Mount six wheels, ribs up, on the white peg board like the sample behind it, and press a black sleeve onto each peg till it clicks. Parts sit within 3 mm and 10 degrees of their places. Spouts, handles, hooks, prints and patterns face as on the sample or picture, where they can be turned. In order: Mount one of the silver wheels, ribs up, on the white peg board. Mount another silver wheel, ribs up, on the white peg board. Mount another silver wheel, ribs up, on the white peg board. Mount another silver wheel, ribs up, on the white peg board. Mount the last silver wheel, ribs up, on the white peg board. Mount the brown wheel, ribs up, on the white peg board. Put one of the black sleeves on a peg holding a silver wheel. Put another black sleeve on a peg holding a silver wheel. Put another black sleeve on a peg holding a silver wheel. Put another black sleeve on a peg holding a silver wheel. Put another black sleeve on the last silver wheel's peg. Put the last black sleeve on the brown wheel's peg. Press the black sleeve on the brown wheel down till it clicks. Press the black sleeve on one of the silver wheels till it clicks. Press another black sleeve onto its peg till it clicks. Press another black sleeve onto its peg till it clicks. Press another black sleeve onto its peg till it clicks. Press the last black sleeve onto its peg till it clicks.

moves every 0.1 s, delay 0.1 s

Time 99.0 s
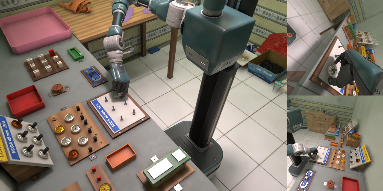C546 R470680433470592476559498419035t514511624i514579625m506544566r490541559l478540553e479609539

R492478493500501500500m500500506r500500504l500500502
R481479486500503500500r500500502l501500502
R468484476500505500500r500500502
R458489469500506499500
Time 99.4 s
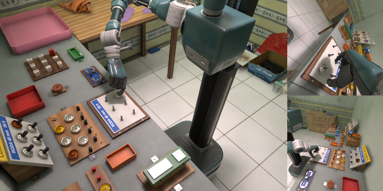C546 R467672431469592476558498418041t515508624i515585625m506544573r490541564l478540557e478607538

R453494466500505500500r500500501l500500501
R453497466500505500500
R453500466500505500500
R453502466499506500500
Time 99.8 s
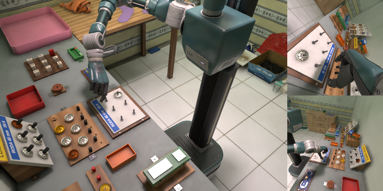C546 R448669418469593479552498414041t515508624i515585625m506544574r490541566l478539559e467604524

R453505467499506501500
R455508468500505501500
R463510473500505501500e487507465
R474512481500505500500e491505472
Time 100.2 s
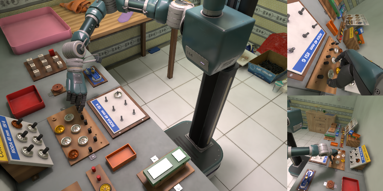C546 R428671404468593481545497411041t515508624i515585625m506544574r490541566l478539559e459605507

R487507491e496502486
Re498503494
R501499500
hold
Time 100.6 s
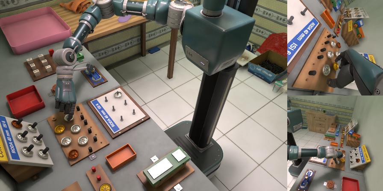C546 R421674399468593482541497409041t515508624i515585625m506544574r490541566l478539559e457606500

hold
hold
R502506499500500501500t500505500i500495500
R502513499
R502517499501500501500i500495500
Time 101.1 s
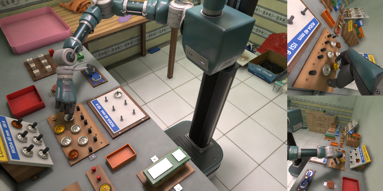C546 R421675399467593482541497409040t515509624i515584625m506544574r490541566l478539559e457607500

R501515500t500503500i500495500
R502511500t500503500i500495500
R501507500t500503500i500495500
R501503500t500504500i500495500
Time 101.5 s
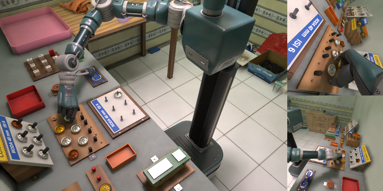C546 R421681399466593483541498409031t515514624i515577625m506544574r490541566l478539559e456609499

Rt500504500i500495500
Rt500504500i500495500
Rt500504500i500495500
Rt500504500i500495500
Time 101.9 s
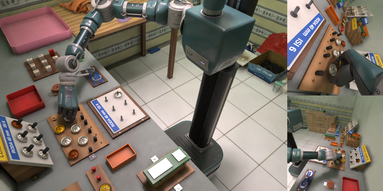C546 R421682399466593483541498409024t515519624i515571626m506544574r490541566l478539559e456610498

Ri500496499
Rt501510498i501490497m500500498r500500498l501500499
R502496499t501517496i502484495m500500497r500500497l501500497
R502493499t501517496i502484496m500500497
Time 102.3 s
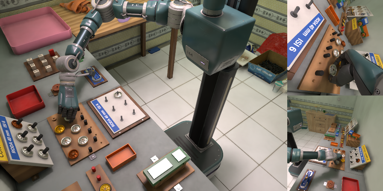C546 R421682399466593483541498409022t515520625i515569625m506544574r490541565l479539559e456610498

R502488500t501518496i502483496m500500497r500500497l501500497
R503485501m500500497r500500497
R510481503500498500500m500500497l500500498
R520480506500495500500m500500497r500500497l500500498
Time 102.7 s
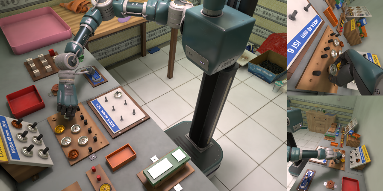C546 R421678399466593483541498409021t515521624i515569625m507544569r490540561l479539555e456608499

R533482511500492500500
R543486515500491500500m500500497r500501497l500501498
R548491517500492500500
R549494517500492500500m500500497
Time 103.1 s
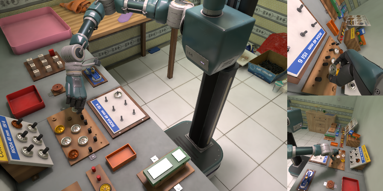C546 R433672403468592479549498413021t515521624i515569625m507544566r490540558l479540553e459605507

R550497516500492500500m500501498r499501499l500501499
R550499517501491500500
R550501517501491500500
R549502517500492499500r500501499l500501499e510498517
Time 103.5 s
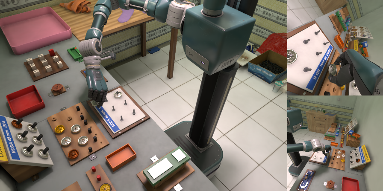C546 R453670410470592476559498419021t515521624i515569625m507545563r490542557l478541552e463604517

R549504516500492499500e510501518
R548505516500492500500e509502514
R540508514501492500500e507506512
R529509510500493500500e504503505
